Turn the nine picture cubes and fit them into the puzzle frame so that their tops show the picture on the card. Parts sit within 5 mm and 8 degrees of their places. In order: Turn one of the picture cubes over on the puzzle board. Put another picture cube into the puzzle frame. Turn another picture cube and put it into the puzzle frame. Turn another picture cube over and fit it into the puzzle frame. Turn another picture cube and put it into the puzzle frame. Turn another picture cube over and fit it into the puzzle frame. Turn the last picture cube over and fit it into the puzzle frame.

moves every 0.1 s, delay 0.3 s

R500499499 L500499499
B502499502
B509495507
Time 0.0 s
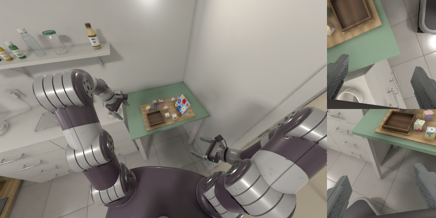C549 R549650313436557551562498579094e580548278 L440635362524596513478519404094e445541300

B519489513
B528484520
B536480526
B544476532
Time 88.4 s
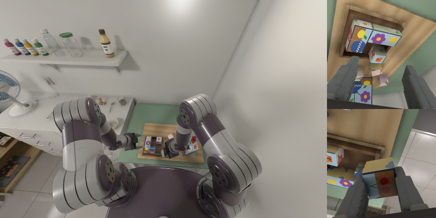C549 R507686314468594509523517404041e528562303 L464675330538584538479467592066e446558295

R482502517496509487500
R486505518495508492500
R490508517495506495500
R490508517495506496500
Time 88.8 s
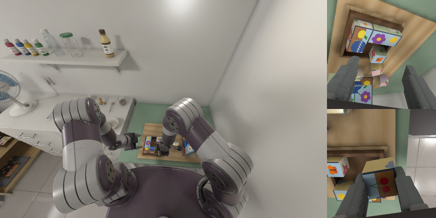C549 R500687318489599510506511401041e518562299 L464675330538584538479467592066e446558296

R492512512495505497500
R496517507496504499500
R499513503498502500500 L501499499
R500504501500501500500
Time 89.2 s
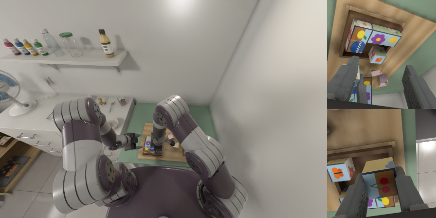C549 R495691325499600503497503400041e510566305 L464675330538584538479467592066e446558295

hold
hold
hold
hold
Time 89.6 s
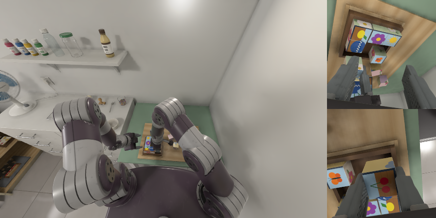C549 R494696326500600500494500400041e508572309 L464675330538584538479467592066e446558295

R501499500 L502499499
R502499500500501500500
L502500498
R501499499
L501499499
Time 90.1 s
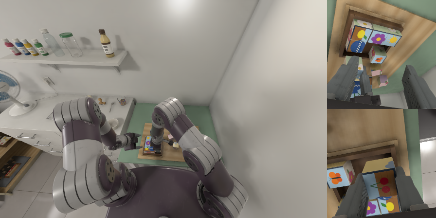C549 R494696326500600500494500400041e508571309 L464675330538584538479467592066e446558295

hold
R500500499500499500500
R499500499
R499503499499498500500
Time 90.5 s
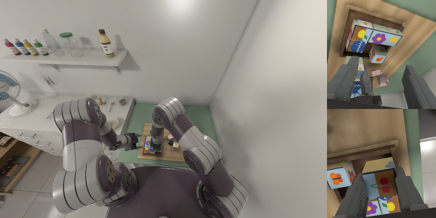C549 R495696326500600500493500400041e508571309 L464675330538584538479467592066e446558295

R500510499
R500514499
R499512499
R498509500
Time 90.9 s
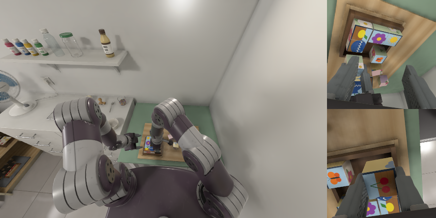C549 R494697326501600499495499400041e508572309 L464675330538584538479467592066e446558295

R499510499
R500511499
R501511498
R502510497
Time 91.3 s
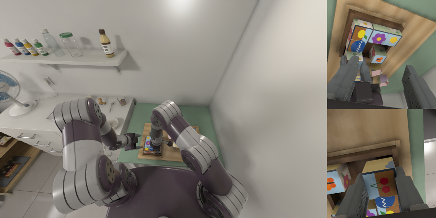C549 R493702326501600499495499400041e506577311 L464675330538584538479467592066e446558295

R502508498
R503505498
hold
hold
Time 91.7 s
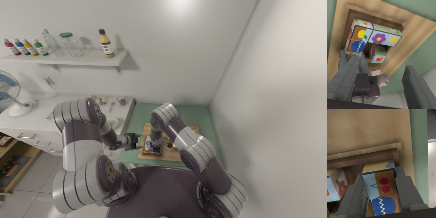C549 R493707326501600499495499400041e505581312 L464675330538584538479467592066e446558295

R502499498500500500510
R502499498500500500508
hold
hold
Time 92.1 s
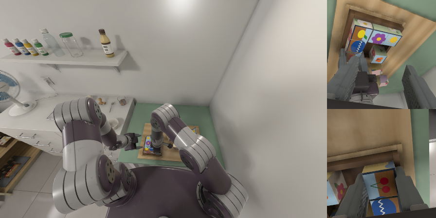C549 R494708326500600499495499400041e505583313 L464675330538584538479467592066e446558295

R500498500
R500487500
R501475499
R504473497502503502500
R507478495504507504509
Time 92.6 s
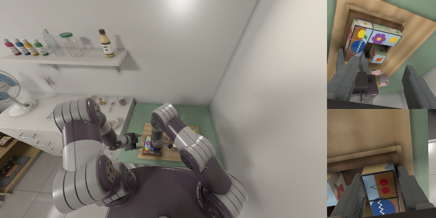C549 R494708326500600499495499400049e505582313 L464675330538584538479467592066e446558295

R513490495506510505500
R520500497509512504508
R526503498511514503500
R531501499513514502500
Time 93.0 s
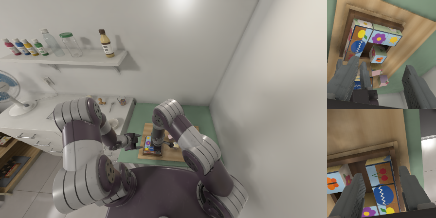C549 R495698325497600502490502400058e508573310 L464675330538584538479467592066e446558295

R534497499513513500500
R537493500514512499500
R539489500515511497500
R538487500514512496500
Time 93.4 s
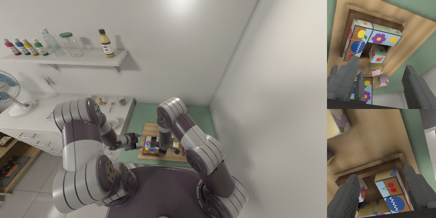C549 R504699324494598518471515405066e511572310 L464675330538584538479467592066e446558295

R525491500509525504500 L501499499
R510497499505541515500
R502499500503549521500
R500499500502551523500
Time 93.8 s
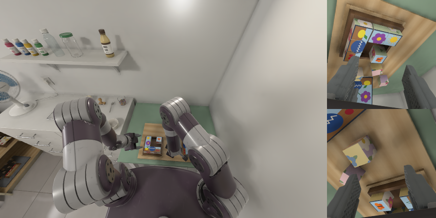C549 R519695325501593537457534417066e513572310 L464675330538584538479467592066e446558295

R500500499501551523500
R501500499502548522500
R509500501504533514500
R516501504505515504500
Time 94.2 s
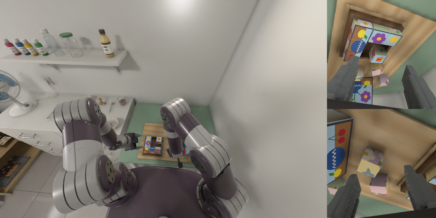C549 R522694325503591541408519465066e514572309 L464675330538584538479467592066e446558295

R514506506504504499500
R507510506502501499500
R502508503
hold
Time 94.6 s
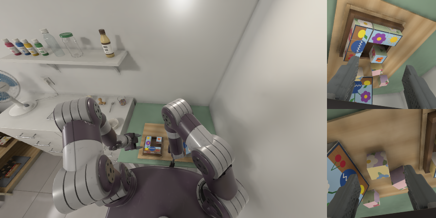C549 R525694326505590543401500513066e515574310 L464675330538584538479467592066e446558295

hold
hold
R502507507500498500500
R503516514500497500500
